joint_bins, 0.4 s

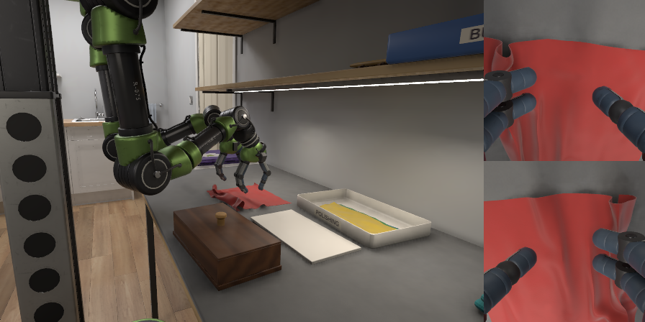R joints -24 -1 115 -16 -78 -157, 478 -74 864, -1 0 -100, -100 1 1, 45, tips 0 -32 145, 12 31 146, -12 30 147. L joints -21 -3 117 -13 -77 -161, 476 97 864, -1 1 -100, 100 -1 -1, 45, tips 0 32 145, 12 -30 147, -12 -30 146. Torso joints 617. Base. Camera 11 -918 1147, 44 87 -20, 89 -45 1

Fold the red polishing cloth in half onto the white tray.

128 124 126 127 135 129 91 128 128 128 128 128 128 128 128 128 128 125 125 127 134 130 92 128 128 128 128 128 128 128 128 128 128 128 128 128
